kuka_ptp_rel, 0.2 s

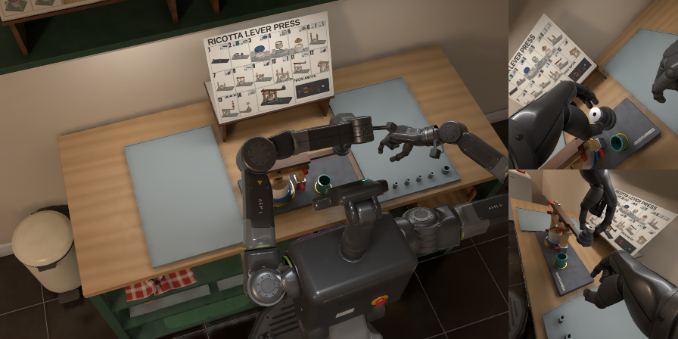R joints 65 102 -66 120 136 -44 -37, 352 -327 180, 1 37 -93, 76 60 25, 15, tips 15 26 124, 15 69 125, 7 43 74, -10 41 66, -22 39 60. L joints 116 -11 -93 84 75 -83 85, 420 -198 241, 0 4 -100, -97 22 0, 37, tips 15 -21 124, 24 -73 125, 6 -73 125, -10 -40 66, -22 -39 59. Torso joints 259. Base. Camera -410 425 1708, 48 -19 -86, -35 -94 1

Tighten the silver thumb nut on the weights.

R: PTP_REL {A1 -0.05, A2 -0.06, A3 0.08, A4 0.10, A5 -0.19, A6 0.07, A7 0.22}
R: GRIP(15.2)
L: PTP_REL {A1 0.37, A2 -4.12, A3 -0.21, A4 -5.05, A5 1.43, A6 -7.32, A7 9.73}
L: GRIP(37.3)
